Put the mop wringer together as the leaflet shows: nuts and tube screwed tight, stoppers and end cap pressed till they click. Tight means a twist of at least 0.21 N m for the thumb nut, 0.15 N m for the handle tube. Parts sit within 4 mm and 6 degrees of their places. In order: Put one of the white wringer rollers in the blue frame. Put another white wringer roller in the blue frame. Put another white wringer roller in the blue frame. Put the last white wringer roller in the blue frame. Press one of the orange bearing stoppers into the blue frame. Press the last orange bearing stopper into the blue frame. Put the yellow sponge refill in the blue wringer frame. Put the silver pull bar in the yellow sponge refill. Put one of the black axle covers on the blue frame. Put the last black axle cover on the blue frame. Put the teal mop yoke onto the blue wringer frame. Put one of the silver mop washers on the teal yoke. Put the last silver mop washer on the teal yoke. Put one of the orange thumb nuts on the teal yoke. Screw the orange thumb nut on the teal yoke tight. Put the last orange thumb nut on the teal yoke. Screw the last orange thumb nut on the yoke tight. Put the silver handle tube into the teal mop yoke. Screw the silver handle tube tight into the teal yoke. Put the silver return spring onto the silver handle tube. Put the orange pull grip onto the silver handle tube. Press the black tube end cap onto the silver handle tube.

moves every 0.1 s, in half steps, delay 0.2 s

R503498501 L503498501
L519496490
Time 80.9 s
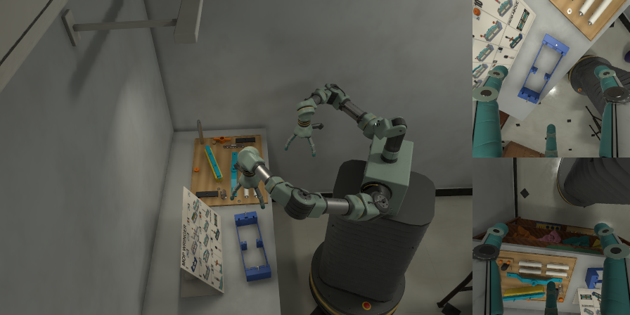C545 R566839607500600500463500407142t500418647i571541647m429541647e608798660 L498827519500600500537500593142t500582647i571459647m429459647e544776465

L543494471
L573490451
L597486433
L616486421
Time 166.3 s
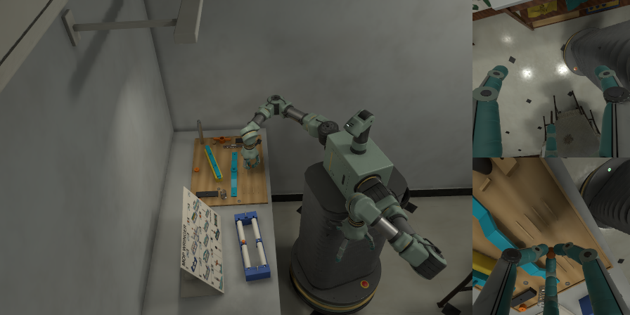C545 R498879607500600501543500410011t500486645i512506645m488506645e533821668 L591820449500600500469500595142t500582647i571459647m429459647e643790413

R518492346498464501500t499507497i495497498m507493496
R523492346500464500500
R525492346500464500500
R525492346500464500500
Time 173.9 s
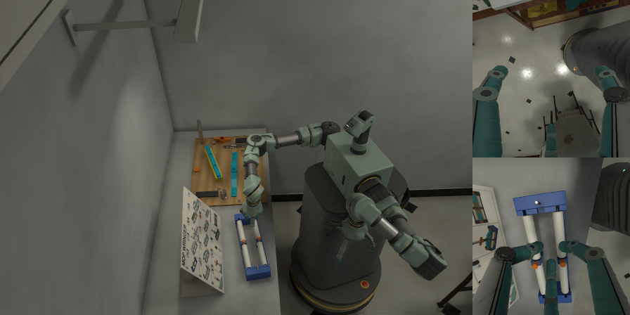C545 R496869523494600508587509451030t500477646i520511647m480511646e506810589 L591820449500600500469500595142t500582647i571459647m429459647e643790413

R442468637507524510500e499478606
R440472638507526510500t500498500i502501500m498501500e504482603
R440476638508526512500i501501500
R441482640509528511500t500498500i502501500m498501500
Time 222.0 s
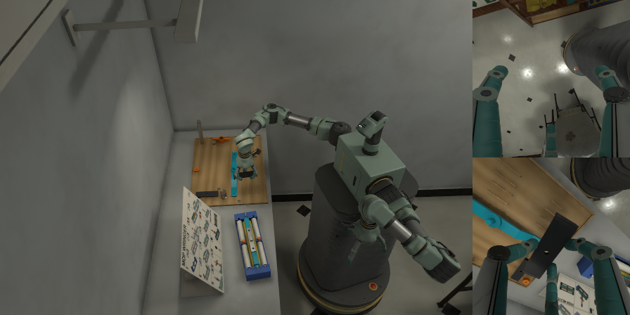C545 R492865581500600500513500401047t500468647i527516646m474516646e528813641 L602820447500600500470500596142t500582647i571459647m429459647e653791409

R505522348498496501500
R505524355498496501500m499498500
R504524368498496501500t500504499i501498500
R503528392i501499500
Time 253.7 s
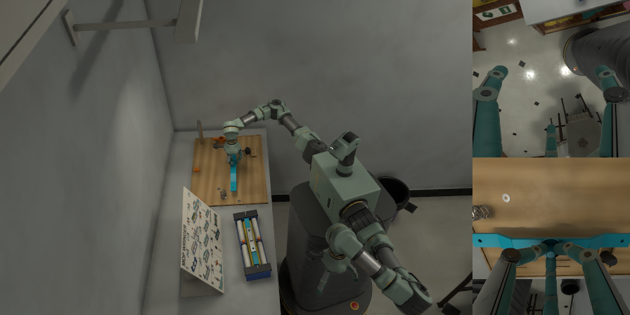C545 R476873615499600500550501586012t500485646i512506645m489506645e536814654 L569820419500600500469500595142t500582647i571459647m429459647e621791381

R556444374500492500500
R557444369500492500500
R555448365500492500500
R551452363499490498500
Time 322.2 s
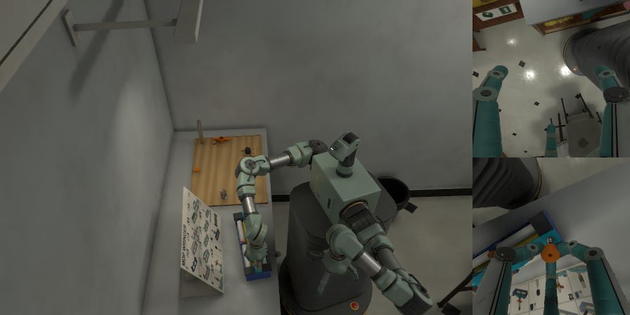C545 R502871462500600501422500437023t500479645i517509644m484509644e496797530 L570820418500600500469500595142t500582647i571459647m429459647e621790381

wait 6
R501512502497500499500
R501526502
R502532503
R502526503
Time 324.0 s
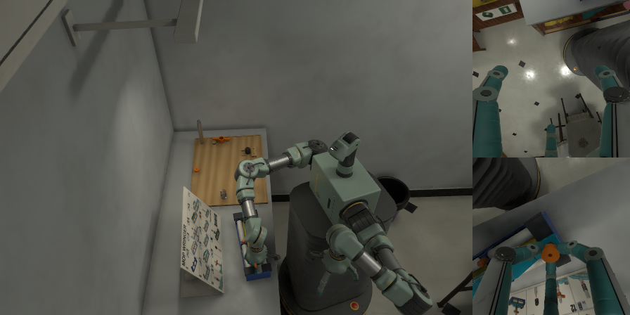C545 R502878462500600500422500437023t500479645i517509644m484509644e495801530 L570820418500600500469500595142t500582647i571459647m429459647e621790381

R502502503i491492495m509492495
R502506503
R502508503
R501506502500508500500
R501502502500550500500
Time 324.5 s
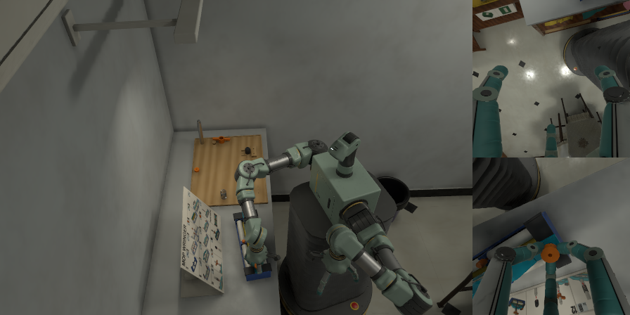C545 R503879462500600500422500437023t500479645i517509644m484509644e495802530 L570820418500600500469500595142t500582647i571459647m429459647e621790381

R501500502500596500500
R501498502500630500500
R501498502500644500500e497522499
R501498502500648500500
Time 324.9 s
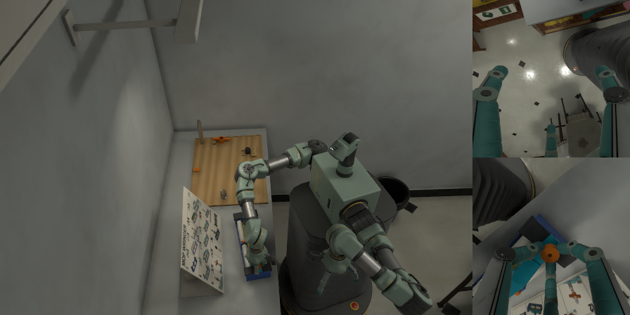C545 R502880462500600500403500476023t500479645i517509644m483509645e495804530 L570820418500600500469500595142t500582647i571459647m429459647e621790381

R503498501500650500500
R503498501500650500500
R502498499500650500500e497530502
R502498499500650500500
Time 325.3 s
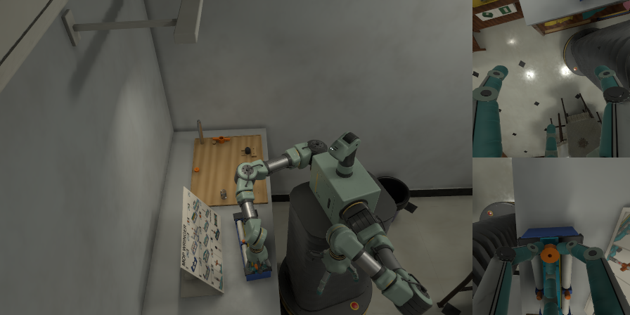C545 R502880462501600500419500559023t500479645i516509644m483509645e494807531 L570820418500600500469500595142t500582647i571459647m429459647e621791381

R502498499500650500500
R500498500500650500500
R500498500500650500500i492491495m511491494
R499498498500650500500
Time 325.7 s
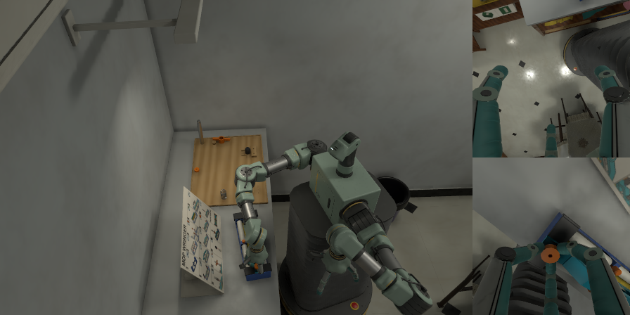C545 R503880462501600500493500600023t500479645i516509644m483509645e494812532 L570820418500600500469500595142t500582647i571459647m429459647e621791381

R500498500500650500500e500536500 Le497500499
R498498501500650500500
R498498501500650500500
R498498501500650500500
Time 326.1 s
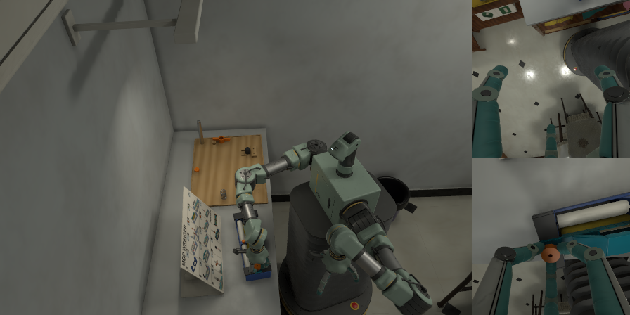C545 R503880462501600500564500577023t500479645i517509644m484509645e493815532 L570820418500600500469500595142t500582647i571459647m429459647e621791381

R499498503500650500500
R499498503500650500500
R499498503502650499500e507542496
R501498504502650499500
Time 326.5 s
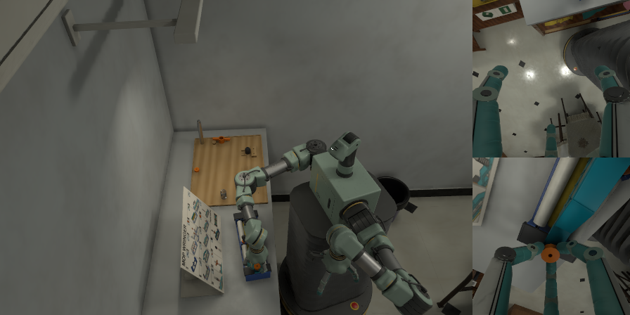C545 R503880462500600499599500489023t500479645i517509644m484509645e493822532 L570820418500600500469500595142t500582647i571459647m429459647e621791381

R501500504502650499500i490492495m509490494
R501500504500650500500
R502498506500650500500
R502498506500650500500
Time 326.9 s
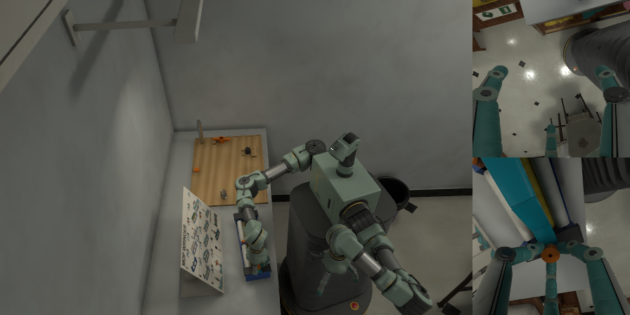C545 R502880462500600500564500423023t500479645i517509644m483509645e494827532 L570820418500600500469500595142t500582647i571459647m429459647e621790381

R502498506501642497500
R503500505501602497500
hold
R503498505500520500500
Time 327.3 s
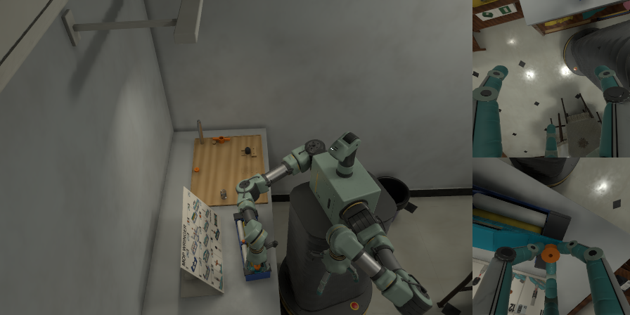C545 R502880462500600499485499401023t500479645i517509645m483509645e496833531 L569820418500600500469500595142t500582647i571459647m429459647e621790381

hold
hold
hold
R504498507500490500500t500505498i495496497m505495497
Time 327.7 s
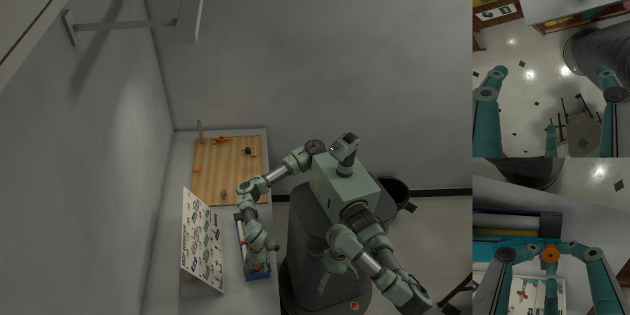C545 R502880462500600499469499405023t500479645i517509645m483509645e496835531 L570820418500600500469500595142t500582647i571459647m429459647e621790381

R504498507500478500500t500499500i499500500m501500500e501500497
R503498505500442500500t500498500i501500500m499501500
R503498505500408500500t500497500i503500500m498501500e491464501
R502498503501376502500t500497500m498501500
R502496503501358502500t500498500i502499500
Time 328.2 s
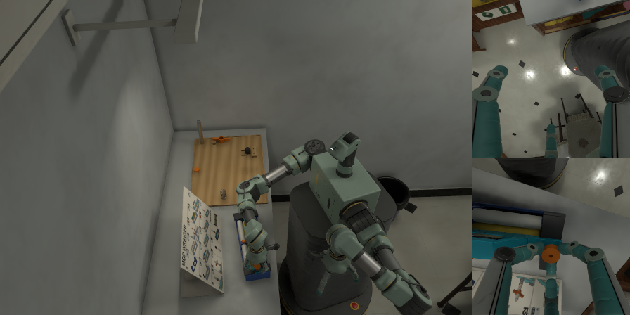C545 R502880462500600499481499402026t500478645i517512645m482511645e496835531 L570820418500600500469500595142t500582647i571459647m429459647e621791381

R504496502500350500500i501500500
R501496502500348500500
R501496502500348500500e497464499
R501496502498348501500t500499500i502501500m498501500
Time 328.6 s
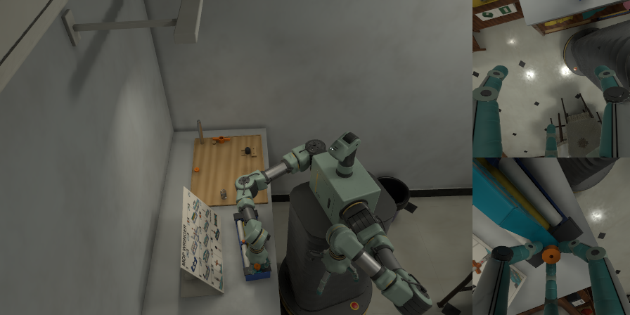C545 R502880462500600500555500416031t500476645i520511645m480511646e494827532 L570820418500600500469500595142t500582647i571459647m429459647e621791381

R502498503498348501500t500498501i503502501m497502501
R502496503498348501500t500498501
R501498504500348500500t500498501i502502501m498501501
R501496502500348500500
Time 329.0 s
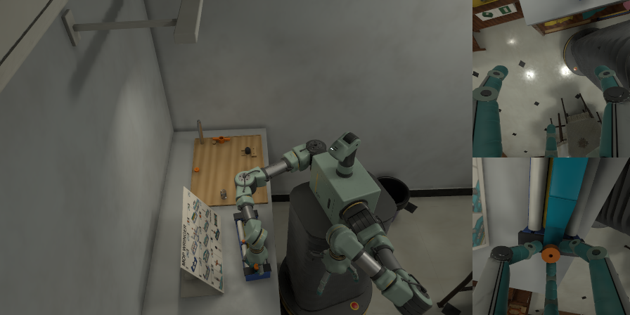C545 R502880462500600500599500490034t500475645i521512645m479512646e493820532 L570820418500600500469500595142t500582647i571459647m429459647e621791381

R501496502500348500500e502476496
R501496502498348501500
R502498503498348501500
R502500503498348501500
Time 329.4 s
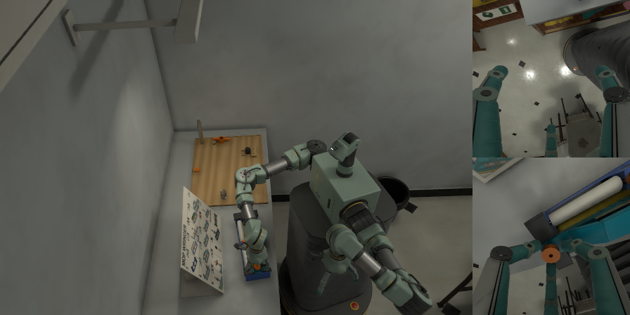C545 R502880462500600500571500571038t500473646i523513646m477513647e493814532 L570820418500600500469500595142t500582647i571459647m429459647e621791381

R502498503498348501500
R501496502498348501500
R501496502498348501500
R501496502498346501500
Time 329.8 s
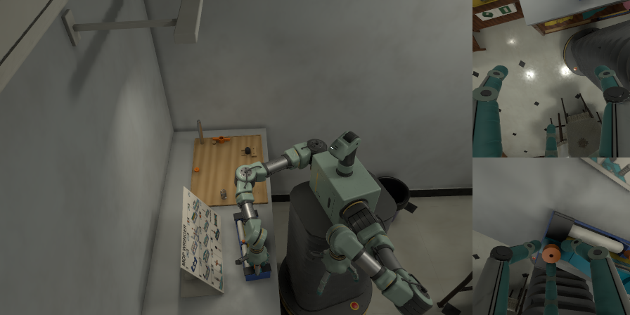C545 R502880462500600500490501599038t500473646i523514646m477513647e494810531 L570820418500600500469500595142t500582647i571459647m429459647e621790381

R501496502500346500500e507484493
R501498504501348502500
R502498503498348501500
R501496504498348501500t500504500i498498500m504498500
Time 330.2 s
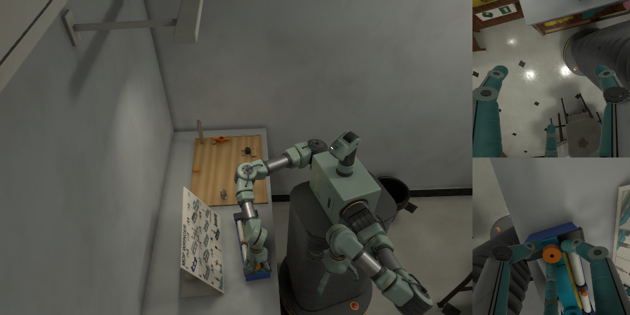C545 R502880462500600499416501554038t500473646i523514646m477513647e495805531 L570820418500600500469500595142t500582647i571459647m429459647e621790381

R501496502498348501500i497498500
R501498502501356502500t500505500m505497500
R501498502500396500500t500504500i497498500m504497500
R501496502500444500500t500504501i497498501m501500500
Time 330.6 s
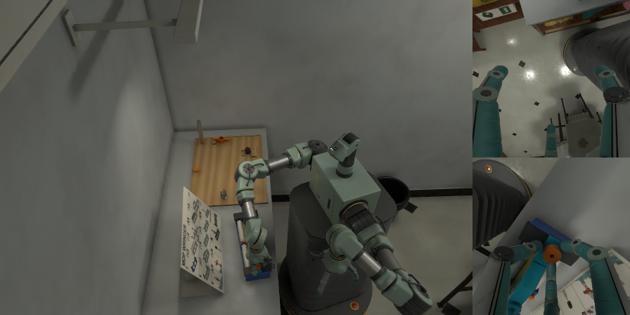C545 R502880462500600499409500458032t500476646i521512646m480512647e496802530 L570820418500600500469500595142t500582647i571459647m429459647e621791381

Rt500503500i497498500
Rt500502499i498499499m505498498
R502498503t500505497i494497497m510495496
Rt500506497i493496496m511494496
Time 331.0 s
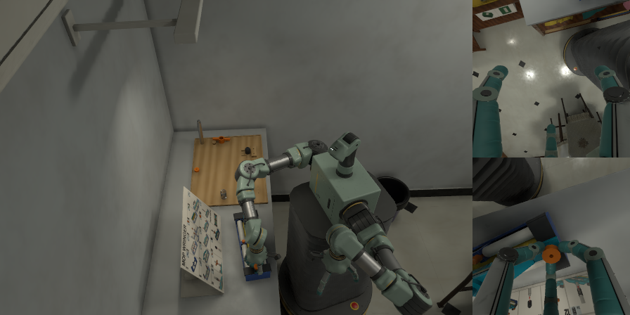C545 R502880462500600500429500430027t500480647i519511647m481511647e496801530 L570820418500600500469500595142t500582647i571459647m429459647e621791381

R502498503500526500500t500508496i491495495m512493494
R502498503500570500500
R502498503500610500500e496520501
R502498503500632500500i490496496
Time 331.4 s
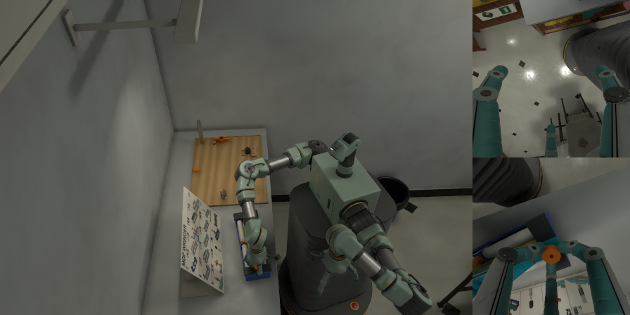C545 R502880462500600500424500435024t500481646i518509646m483510646e496801530 L569820418500600500469500595142t500582647i571459647m429459647e621791381

R502496503500640500500m510492495
R502498503499644498500t500508497i488495495m511491494
R502498503499644498500t500510496i486494494m513490493
R502496503499644498500t500511495i485493493m515489492
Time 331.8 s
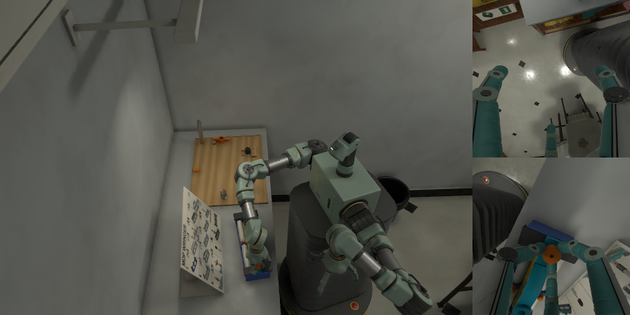C545 R502880462500600500400500505024t500481646i519509646m483511646e495804530 L569820418500600500469500595142t500582647i571459647m429459647e621790381

R502498503500644500500i485494493
R502498503500644500500m514489492
R502498503502644499500e499526498
R502498503502644499500
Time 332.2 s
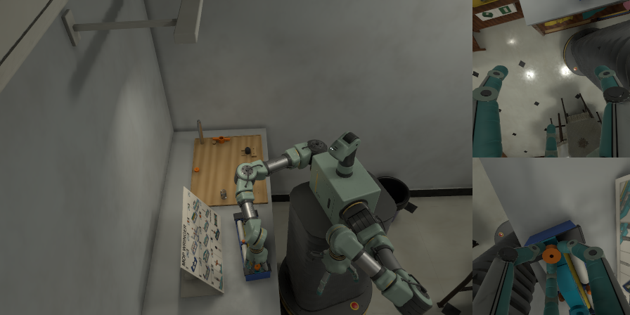C545 R502880462500600499445501584023t500481646i518509645m484510646e494807531 L569820418500600500469500595142t500582647i571459647m429459647e621791381

R502498503500644500500
R502498503500642500500
R502498503500642500500e498532501
R502498503499642498500
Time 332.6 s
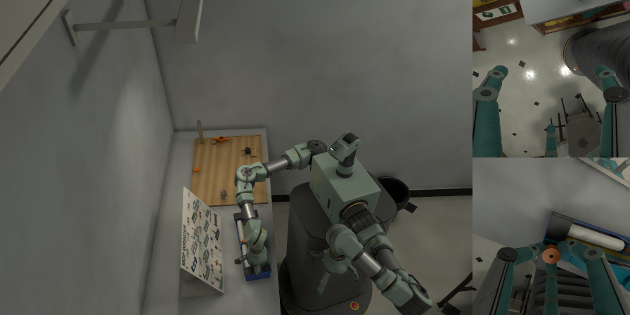C545 R502880462500600500526500597023t500481646i518509645m483510646e494811532 L569820418500600500469500595142t500582647i571459647m429459647e621791381

R502498503499644498500
R502498503500644500500
R502498503502644499500
R504498502502642499500
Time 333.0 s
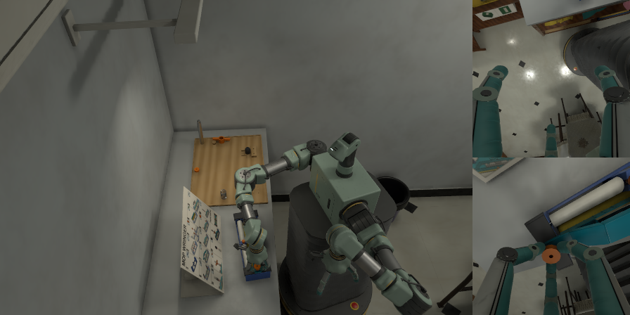C545 R502881462500600499589500546023t500481646i518509645m483510646e493816532 L569820418500600500469500595142t500582647i571459647m429459647e621791381

R504498502499642498500i486496494m514489492e503540498
R502498503500644500500
R502498503500644500500
R502498503500644500500
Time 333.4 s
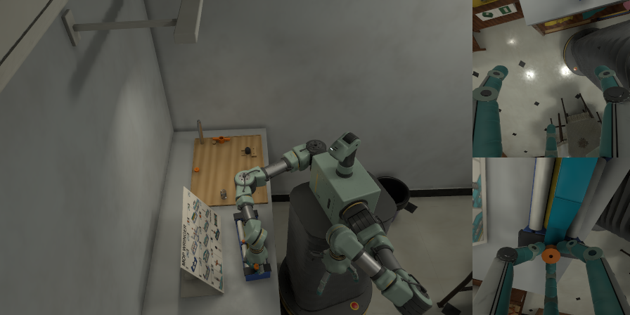C545 R502881462500600499594500465023t500480646i517509645m483509646e493822532 L569820418500600500469500595142t500582647i571459647m429459647e621790381

R501498502500644500500
R501498502499644498500
R501498502499644498500
R501498502499642498500
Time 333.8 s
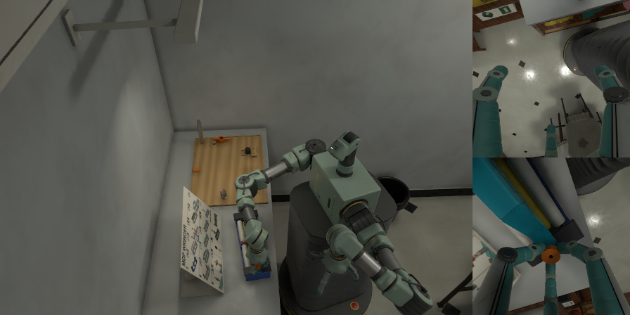C545 R502881462500600500546500411023t500481646i517509645m482509646e494826532 L570820418500600500469500595142t500582647i571459647m429459647e621790381

R502498503502618499500
R502498503502574499500e509526492
Rt500510496i490496496m514491493
Rt500508497i493497497m511493494
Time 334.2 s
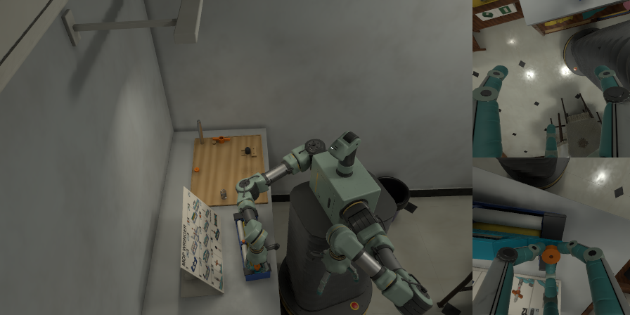C545 R502881462500600500471500404023t500481646i517510645m482509646e495832532 L570820418500600500469500595142t500582647i571459647m429459647e621790381

Ri492496497m512492494
Rm511492494
Rt500506498i494497498m508494496
R501498502498492501500t500502499i498499499m503498499
R501496502498478501500t500499500i501500500m499500500
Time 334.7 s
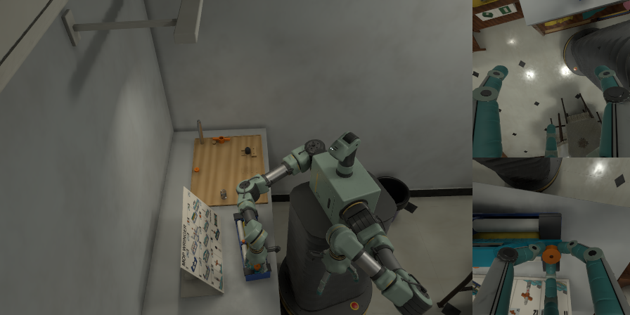C545 R502881462500600500463500407024t500481646i518510646m482510646e496834531 L569820418500600500469500595142t500582647i571459647m429459647e621791381

R501496502498446501500t500498500i502501500m498501500
R499496503500410500500t500497500i503502500m498502500
R499496503500380500500t500496500i504502500m497503500
R499496503500362500500t500495500i504502500m496503500
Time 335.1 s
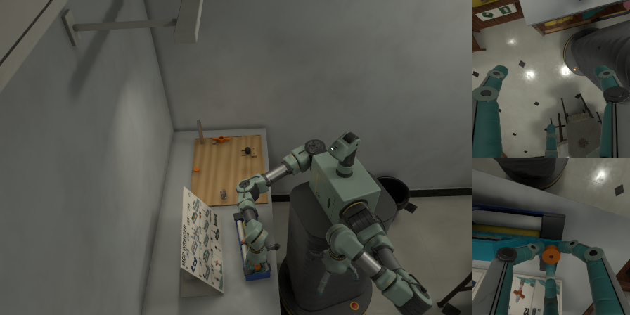C545 R503880462500600499489499401029t500478646i519511646m479511647e495832532 L570820418500600500469500595142t500582647i571459647m429459647e621791381

R502498503498354501500m497502500
R502498503498350501500i502501501
R502498503498348501500t500499500
R501496502500348500500
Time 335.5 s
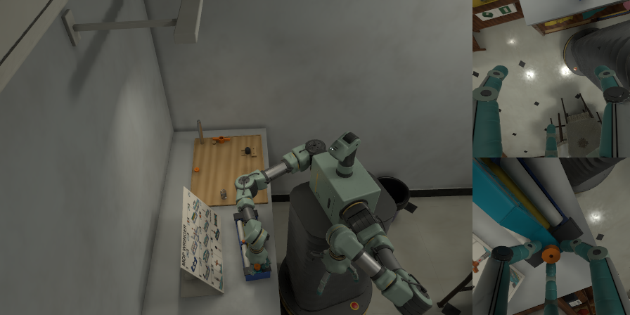C545 R502881462500600499557499418037t500473646i523513646m476513647e494827532 L569820418500600500469500595142t500582647i571459647m429459647e621791381

R501496502501350502500e501470494
R501496502498350501500
R502498503498350501500
R501498504498350501500
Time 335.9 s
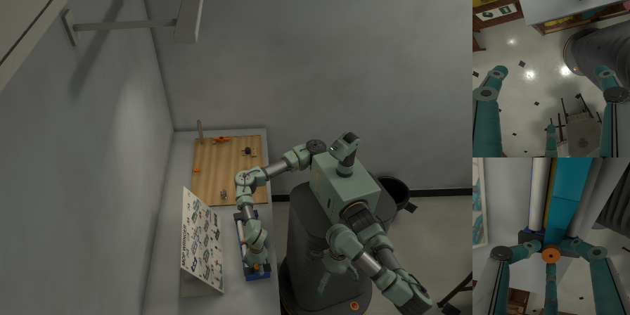C545 R503880462500600500600500503039t500473646i524513647m476513647e493819532 L570820418500600500469500595142t500582647i571459647m429459647e621790381

R502496503498350501500
R501496502498348501500
R501496502500350500500
R501498502501350502500
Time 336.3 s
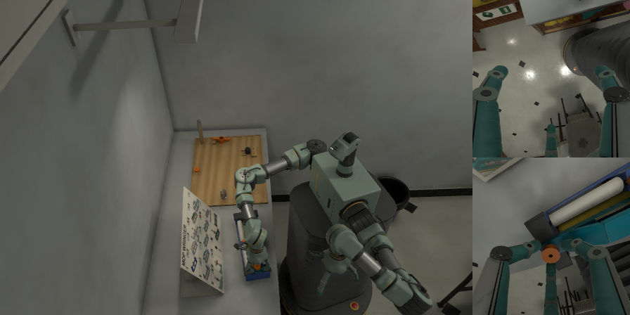C545 R502880462500600499570500572039t500473646i524513647m476513647e493815532 L570820418500600500469500595142t500582647i571459647m429459647e621790381

R502498503499350503500
R502496503498350501500e504482495
R502496503498350501500
R499496503500350500500
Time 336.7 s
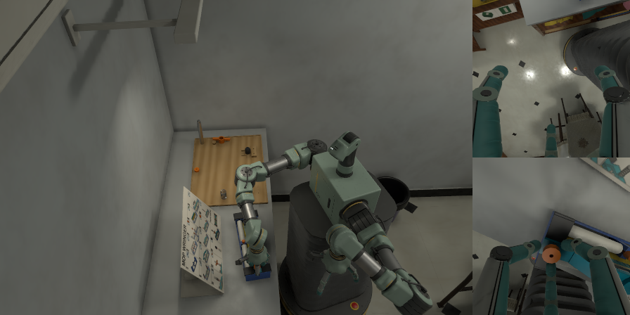C545 R503880462500600500478500598039t500473646i524513647m476513647e494808531 L570820418500600500469500595142t500582647i571459647m429459647e621790381

R501496502500348500500
R501496502500348500500
R502498503498348501500
R502498503498350501500t500504500i496498500m504498500
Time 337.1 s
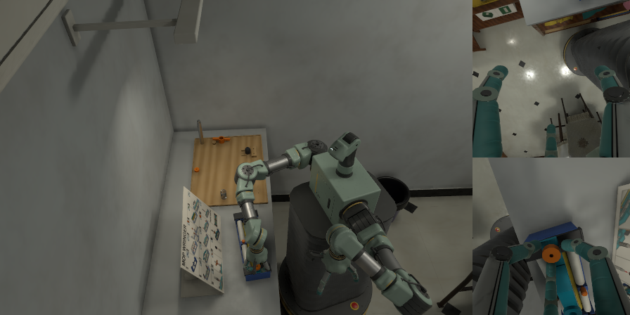C545 R502880462500600500416500555039t500473646i524513647m476513647e495806531 L569820418500600500469500595142t500582647i571459647m429459647e621791381

R502498503498350501500i495498500m505498500
R502498503500358500500t500504500i495497500m505498500
R499498503500398500500t500504500i495497500m505497500
R499496503500444500500t500501500i498499499m501499499
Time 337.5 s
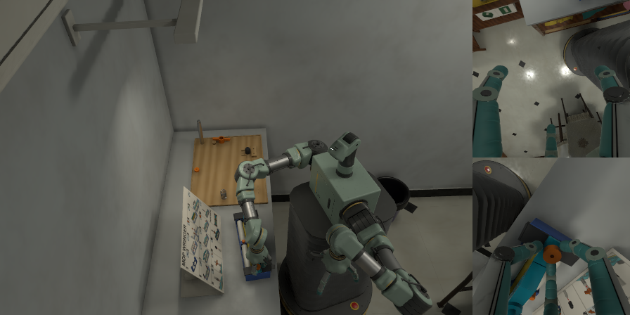C545 R503881462500600499408500461030t500477646i520512647m480512647e496802530 L570820418500600500469500595142t500582647i571459647m429459647e621791381

Rt500503498i494497497m505497497
Rt500507496i489494494m511494494
Rt500508497i488493494m512494495
hold
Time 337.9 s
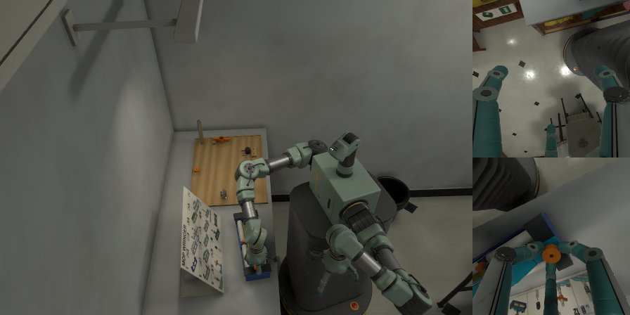C545 R502880462500600500420500439026t500479646i518511646m482510646e496801530 L570820418500600500469500595142t500582647i571459647m429459647e621791381

R504496502500526500500m510495496
R504496502500572500500e497516499
R504498502500616500500i489494495m510495495
R502498503500640500500i488494494m511494494
R501498502500648500500t500508496i486493493m512493493
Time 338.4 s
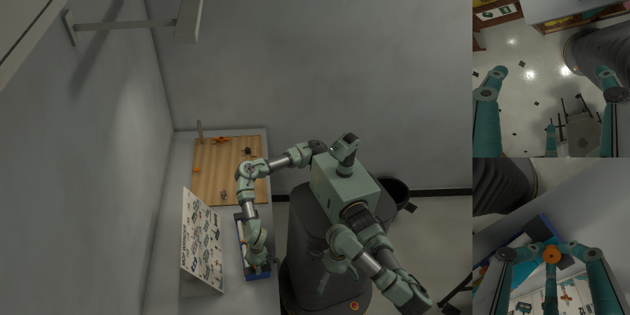C545 R502881462500600500409500459024t500480646i517510646m483510646e495803530 L569820418500600500469500595142t500582647i571459647m429459647e621791381

R502498503500650500500t500509496i485492492m514492493
R501496502500650500500t500510496i484491492m514491493
R502496503500650500500i484492492
R502498503499650498500
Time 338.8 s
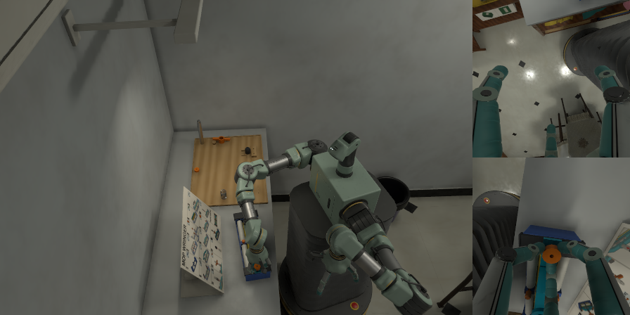C545 R502881462500600500409500542023t500480645i517510646m483510645e495805531 L570820418500600500469500595142t500582647i571459647m429459647e621791381

R502498503499650498500e495532503
R502498503500650500500
R502498503502650499500
R502498503502650499500
